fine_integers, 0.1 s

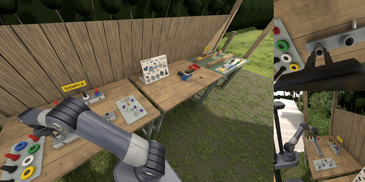R 512 410 957, 0 0 -100, -1 -100 0, 28. Base. Camera 11 110 1578, 62 -41 -67, -55 -84 0
51154,40980,95674,31391,-131,13,2772,0,0,0

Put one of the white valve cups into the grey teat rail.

51126,40909,95575,31390,-131,15,1932,-9,-6,-4
